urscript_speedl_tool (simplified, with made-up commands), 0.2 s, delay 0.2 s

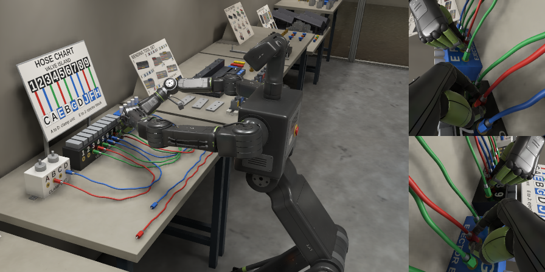R -261 905 2046, -56 80 23, -42 -4 -91, 0, tips 12 36 123, 16 58 124, 7 45 63, -10 43 56, -22 42 51. L -322 905 1890, -57 79 21, -29 4 -96, 1, tips 13 -36 124, 16 -58 125, 7 -45 62, -10 -43 56, -22 -42 51. Base. Camera 1804, 2 43 90, 100 -5 0

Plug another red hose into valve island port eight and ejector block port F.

right: speedl(in_tool([-0.016, 0.003, 0.003, 0.00, 0.00, 0.00]), a=5)
right: rq_move(255)
right: set_thumb([0.002, 0.009, -0.005])
right: set_index([0.000, -0.005, -0.003])
right: set_middle([0.000, 0.000, 0.000])
right: set_ring([0.000, 0.000, 0.000])
right: set_little([0.000, 0.000, 0.000])
left: speedl(in_tool([-0.009, 0.004, 0.006, 0.00, 0.00, 0.00]), a=5)
left: rq_move(255)
left: set_thumb([0.001, -0.008, -0.003])
left: set_index([0.002, 0.009, -0.005])
left: set_middle([0.000, 0.000, 0.000])
left: set_ring([0.000, 0.000, 0.000])
left: set_little([0.000, 0.000, 0.000])
set_base([0.000, 0.000, 0.00])
